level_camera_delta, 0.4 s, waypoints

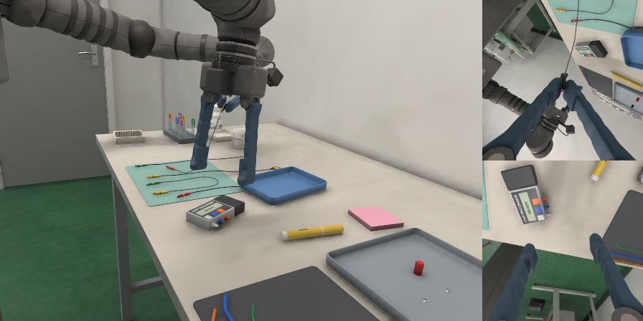R -22 187 534, -8 99 -12, 79 -1 -61, 85. L -28 127 826, -30 45 -84, 90 43 -9, 4. Camera 320, 2 31 95, 100 -5 0

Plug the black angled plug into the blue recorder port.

R505529559499500501500 L501498501482461503496
